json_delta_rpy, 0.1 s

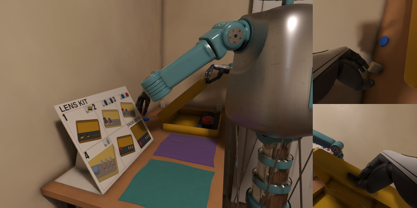R 412 99 279, 6 67 -74, 45 65 62, 2, tips 16 30 124, 20 46 124, 4 48 123. L 460 473 98, -7 19 -98, -95 -31 1, 32, tips 15 -23 124, 21 -70 125, 4 -70 125. Base. Camera -575 657 407, 94 -24 -24, -25 -97 0

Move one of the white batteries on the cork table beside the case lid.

{"right": {"grip": 0.00}, "left": {"position": {"x": 11.5, "y": 3.9, "z": -3.1}, "rotation": {"roll": 0.9, "pitch": 0.2, "yaw": 1.2}}}
